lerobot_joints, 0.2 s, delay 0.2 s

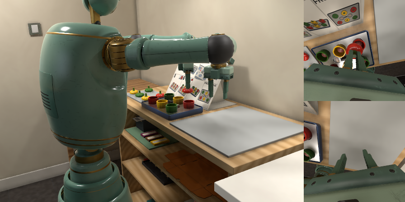R joints 106 61 -97 109 126 -106 62, 477 -307 932, -1 0 -100, 34 -94 0, 51. L joints 101 -5 -90 67 126 -110 71, 512 -79 934, 0 1 -100, -60 -80 -1, 11. Torso joints 262. Base. Camera -380 -1092 1244, 53 80 -27, 82 -57 -6
{"right_j1.pos": 106.3, "right_j2.pos": 61.1, "right_j3.pos": -96.7, "right_j4.pos": 109.1, "right_j5.pos": 125.9, "right_j6.pos": -106.1, "right_j7.pos": 61.9, "right_grip.pos": 46, "left_j1.pos": 101.4, "left_j2.pos": -5.1, "left_j3.pos": -90.2, "left_j4.pos": 67.1, "left_j5.pos": 126.0, "left_j6.pos": -110.2, "left_j7.pos": 71.1, "left_grip.pos": 10, "t1.pos": 261.7, "forward.pos": 0.0, "left.pos": 0.0, "turn_left.pos": 0.0}

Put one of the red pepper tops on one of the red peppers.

{"right_j1.pos": 106.3, "right_j2.pos": 61.1, "right_j3.pos": -96.6, "right_j4.pos": 109.2, "right_j5.pos": 125.9, "right_j6.pos": -106.1, "right_j7.pos": 61.9, "right_grip.pos": 46, "left_j1.pos": 100.8, "left_j2.pos": -8.1, "left_j3.pos": -90.1, "left_j4.pos": 64.2, "left_j5.pos": 124.7, "left_j6.pos": -109.3, "left_j7.pos": 70.3, "left_grip.pos": 7, "t1.pos": 261.6, "forward.pos": 0.0, "left.pos": 0.1, "turn_left.pos": 0.0}
